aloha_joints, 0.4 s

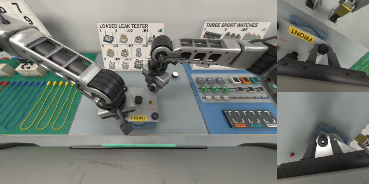R joints 79 30 -90 112 -102 89 131, 370 -71 146, 1 -1 -100, -74 -67 0, 40. L joints 95 24 -111 139 -101 75 130, 229 70 146, 0 0 -100, -26 97 0, 28. Torso joints 466. Base. Head 0 58. Camera 109 0 524, 53 0 -85, 0 -100 0
[1.657, 0.424, -1.932, 2.420, -1.767, 1.301, 2.271, 0.26, 1.371, 0.520, -1.573, 1.961, -1.776, 1.548, 2.281, 0.37, 0.466, 0.000, 0.000, 0.000, 0.000, 1.012]

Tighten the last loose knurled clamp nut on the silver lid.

[1.733, 0.400, -1.985, 2.425, -1.743, 1.230, 1.318, 0.16, 1.418, 0.527, -1.616, 1.969, -1.747, 1.508, 1.317, 0.37, 0.463, 0.000, 0.000, 0.000, 0.002, 1.012]
